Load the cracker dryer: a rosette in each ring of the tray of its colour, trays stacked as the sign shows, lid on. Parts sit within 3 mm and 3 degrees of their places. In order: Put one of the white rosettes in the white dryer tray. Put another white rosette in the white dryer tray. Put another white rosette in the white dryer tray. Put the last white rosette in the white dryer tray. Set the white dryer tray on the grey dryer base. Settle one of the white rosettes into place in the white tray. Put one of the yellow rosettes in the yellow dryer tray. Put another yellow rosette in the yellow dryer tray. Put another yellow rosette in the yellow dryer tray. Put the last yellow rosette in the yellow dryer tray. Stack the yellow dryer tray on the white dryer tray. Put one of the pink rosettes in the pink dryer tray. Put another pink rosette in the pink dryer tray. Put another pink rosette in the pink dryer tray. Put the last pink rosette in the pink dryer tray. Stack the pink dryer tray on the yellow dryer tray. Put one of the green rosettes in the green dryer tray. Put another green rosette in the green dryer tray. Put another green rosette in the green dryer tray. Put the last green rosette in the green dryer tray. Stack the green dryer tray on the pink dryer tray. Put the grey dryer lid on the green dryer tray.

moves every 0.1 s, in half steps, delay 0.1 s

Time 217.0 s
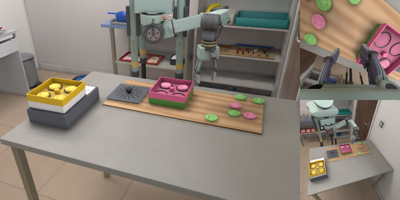C529 R565633534499600500400499492060e590585620

R582540461499532498500
R579540460499532498500
R579542460500532497500
R578544462500532497496
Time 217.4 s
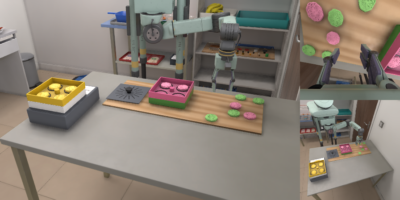C529 R580640527499600500401499513060e590589617

R565542468499530498500
R550540475499528498500
R526530488499520498504
R509522495499512498500
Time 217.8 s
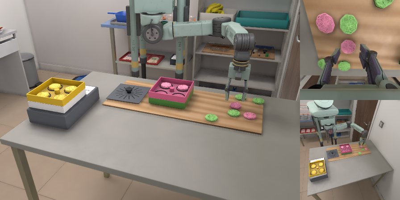C529 R593648521500600501406499534056e590594611

R502512499499506498500
R500506500
hold
hold
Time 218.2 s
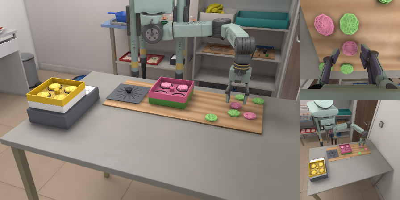C529 R593651520500600500407500538060e590596610

hold
R499508498
R499514498
R499518498
R500518500
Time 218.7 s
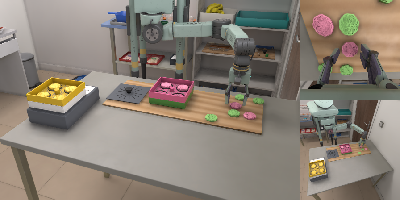C529 R593653520500600500407500538060e590597610

R500514500
hold
R500502500
R500500500500500500488
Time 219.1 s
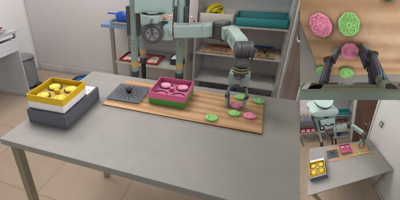C529 R593655520500600500407500538060e590598610

hold
hold
hold
R500498500
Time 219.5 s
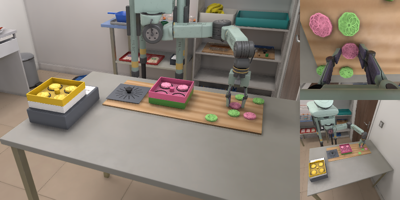C529 R593655520500600500407500538050e590598610

R500488500
R496476501
R474466504500508500500
R447460506500518500500
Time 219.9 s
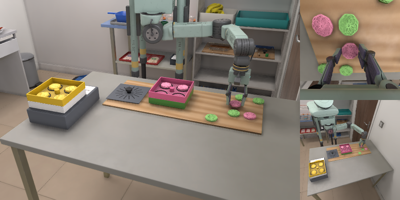C529 R592652520500600500408500538049e590597610

R426458509500524500500
R414460511500528500500
R409462510501530502500
R406462510501530502500
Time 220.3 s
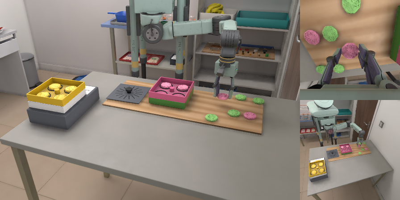C529 R576643522501600500416501555049e590592611

R406466510501530502500
R406468510500530500500e493490477
R407472512501528502500
R404476512501530502500
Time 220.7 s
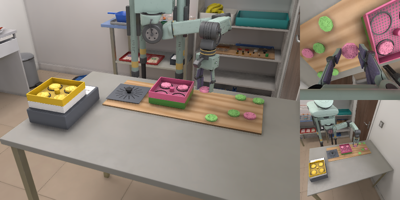C529 R556636525501600500430501572049e589589608

R401482511501530502500
R406492510501530502500
R420504508501528502500
R439514506500524500500
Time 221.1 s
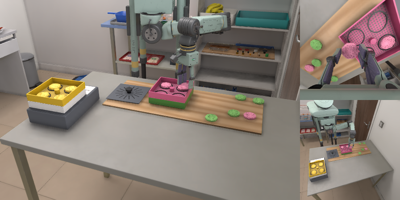C529 R534633527501600500450500586049e586586599

R466520503498518501500
R489518502500512503500
R500512500
hold
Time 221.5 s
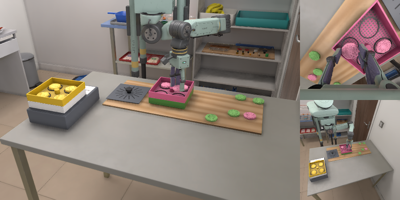C529 R530637528500600500458500591049e586589597

hold
R500500500
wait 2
R500514500
R498530501
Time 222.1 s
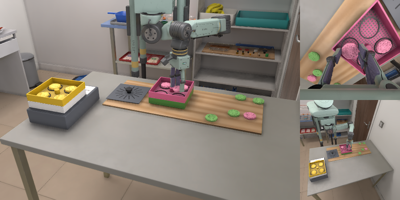C529 R530638528500600500458500591049e586589597

R498538501
R500536500
R500526500
R500514500500500500507
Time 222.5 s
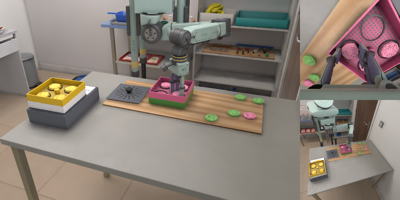C529 R529645528500600500458500591049e586593597

hold
hold
hold
R500498500
R500486500
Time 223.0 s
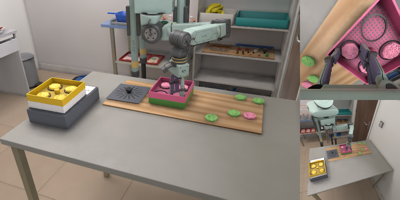C529 R529646528500600500458500591056e586593597

R502472499
R506452498
R516438494500502500504
R542442485500510500500
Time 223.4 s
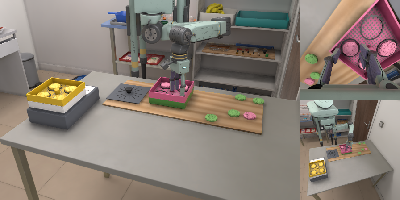C529 R530638527500600500458500591056e586588598

R571460473500520500500e499468517
R588486464500528500500e501474520
R593502464499532498500e502498509
R592514463499534498500
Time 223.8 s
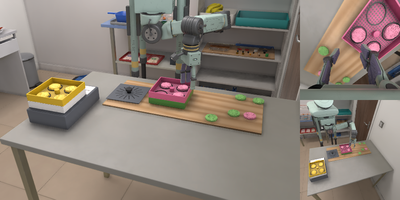C529 R543631522500600500470500595060e586584601

R590520464500534500500
R593522464500536500500
R593520464499536498500
R590520464500534497500
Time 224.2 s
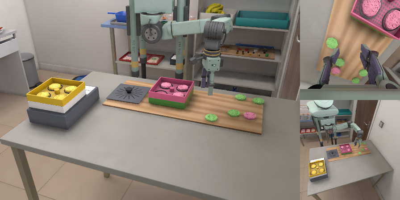C529 R565635514499600500499500600060e587590600

R590520464500534497500
R592520463499534498500
R592522463499536498500
R588528464499534498500
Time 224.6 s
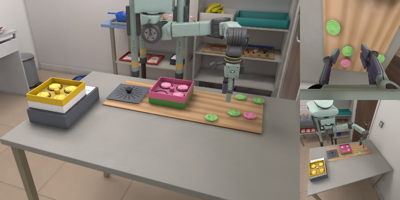C529 R585639506499600501524499597060e585592594

R585534464499534498496
R566540472499532498500
R545542482497530497500
R523536490497522497504
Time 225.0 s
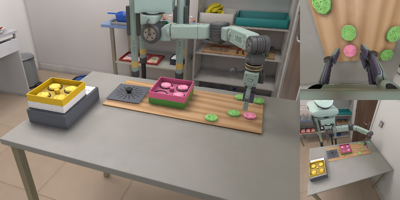C529 R601646500499600501547500588056e582596587

R507524496499514498500
R500514497
hold
hold
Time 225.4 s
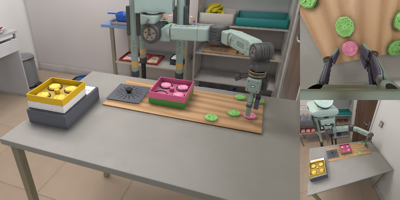C529 R603651499500600500554500584060e582598586

hold
hold
R500508500
R500514500
R500520500
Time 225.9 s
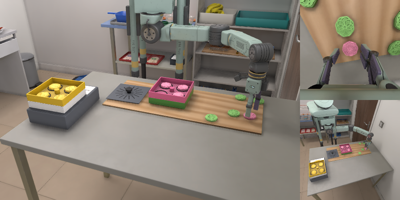C529 R603651499500600500554500584060e582598587

R499518498
R499512498
R500506500
hold
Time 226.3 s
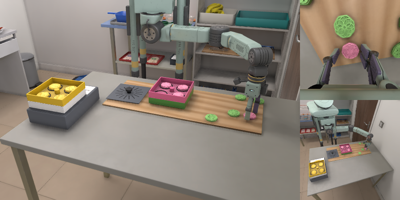C529 R603655499500600500554500584060e583600587

R500502500500500500487
R500500500
hold
hold
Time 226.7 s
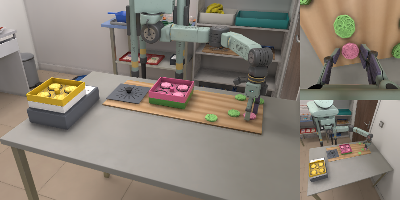C529 R603655499500600500554500584051e583600587

hold
hold
R500494500
R500480500
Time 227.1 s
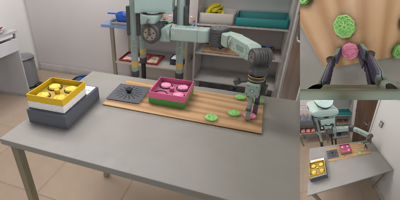C529 R603655499500600500554500584049e583600587

R485468505500504500500
R461462516500508500500
R437460525500510500500
R421460531500512500500
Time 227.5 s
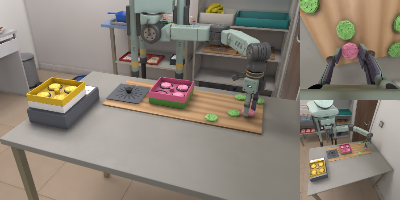C529 R597648501500600500557500582049e584596591

R413464533500514500500
R411466535501516502500
R410468536501516502500
R410470536501516502500
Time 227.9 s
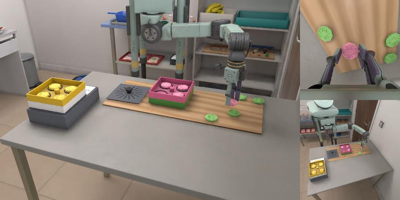C529 R579641508501600499566500575049e587592598

R405470537501516502500
R407474536501516502500e499474511
R407480536501516502500e496462511
R404484538501516502500
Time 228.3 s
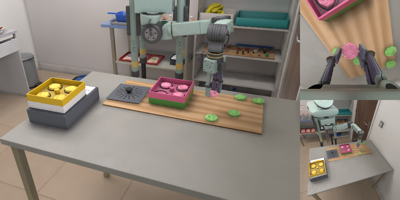C529 R559635516501600499574500567049e587586601

R405488537501514502500
R404492536501514502500
R402494537501516502500
R405498537501516502500
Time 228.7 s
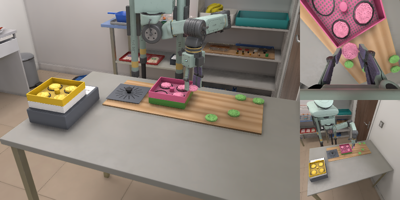C529 R539633524501600500581499559049e585583599

R405500537501516502500
R402502537501516502500
R410506533501514502500
R424512529501514502500
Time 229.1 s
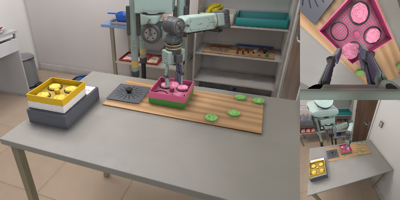C529 R521633531501600500587499550049e583582595

R452516518500512503500
R478518508500508503500
R494516502501504502500
hold
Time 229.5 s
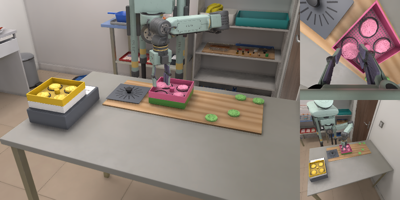C529 R510636535500600500591500542049e581583589

R500504500
hold
hold
hold
R500514500
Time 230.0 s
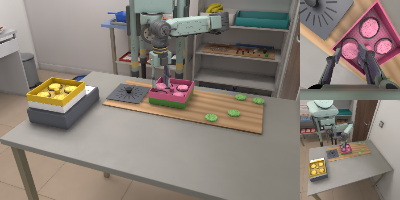C529 R510637535500600500591500542049e581583589

R500530500
R500538500
R500536500
R498524501
